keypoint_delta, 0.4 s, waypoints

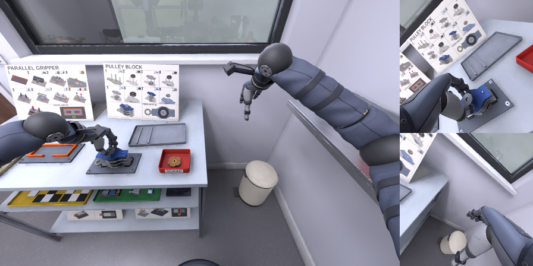R 172 290 470, 0 100 0, 11 0 99, 96, tips 15 -12 123, 21 106 124, 4 106 125, -13 107 122, -28 104 102. L -342 407 361, 0 100 -1, -1 -1 -100, 23, tips 17 -29 124, 24 -66 125, 6 -66 125, -10 -40 62, -21 -40 56. Base. Camera 493, 0 66 75, 100 0 0

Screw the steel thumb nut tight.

R501501501 L500500500482501524516500482t498486496i499507498m500508497r500500497l500500498 B500500500
